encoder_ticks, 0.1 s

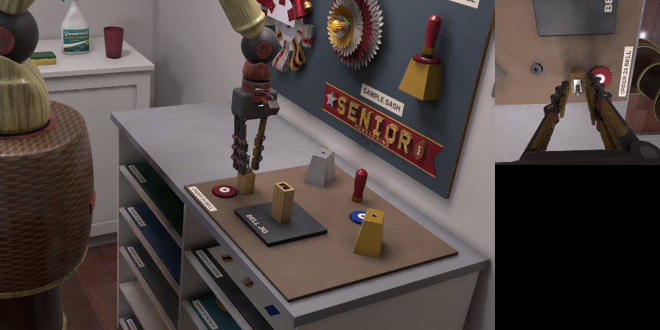R joints -6 18 32 99 0 32 -110, 550 56 84, -1 0 -100, -90 -43 1, 29. Torso joints 255. Base. Camera 401 -1279 714, 10 90 -43, 99 -7 9
1980,2249,2409,3170,2048,2412,802,29,255,0,0,2048

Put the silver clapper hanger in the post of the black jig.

1980,2250,2412,3171,2050,2406,800,29,255,0,0,2048
